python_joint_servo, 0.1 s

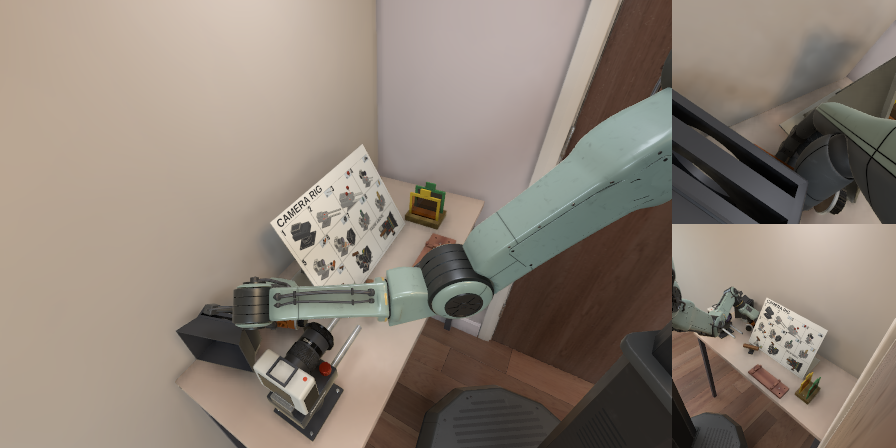R joints -89 36 57 -38 -93 102, 224 635 35, 3 14 -99, 98 -22 0, 16, tips 21 38 148, 27 74 150, 5 72 149, -16 73 146. Torso joints 673. Base. Camera -256 440 704, 78 3 -63, -4 -99 -10
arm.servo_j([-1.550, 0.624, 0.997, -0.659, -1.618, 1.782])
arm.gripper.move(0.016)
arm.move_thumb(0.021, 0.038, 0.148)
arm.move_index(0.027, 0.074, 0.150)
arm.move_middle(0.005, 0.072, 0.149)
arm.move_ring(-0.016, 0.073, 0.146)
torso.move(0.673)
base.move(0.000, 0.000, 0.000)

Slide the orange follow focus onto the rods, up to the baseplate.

arm.servo_j([-1.560, 0.609, 1.087, -0.665, -1.682, 1.749])
arm.gripper.move(0.000)
arm.move_thumb(0.022, 0.063, 0.139)
arm.move_index(0.027, 0.057, 0.144)
arm.move_middle(0.005, 0.066, 0.146)
arm.move_ring(-0.016, 0.070, 0.145)
